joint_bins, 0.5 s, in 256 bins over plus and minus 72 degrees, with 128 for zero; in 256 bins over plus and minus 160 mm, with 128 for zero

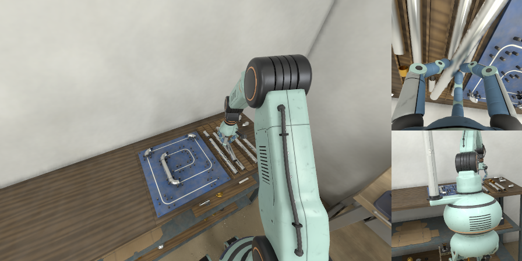R joints 25 35 97 5 41 -105, 460 -224 882, 0 0 -100, 25 97 0, 20, tips 0 -24 146, 10 11 143, -10 11 142. Torso joints 276. Base. Camera 45 173 1529, 63 -32 -71, -45 -89 0

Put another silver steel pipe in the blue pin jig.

108 134 113 125 136 196 9 128 128 128 128 128 128 128 128 128 128 128 128 128
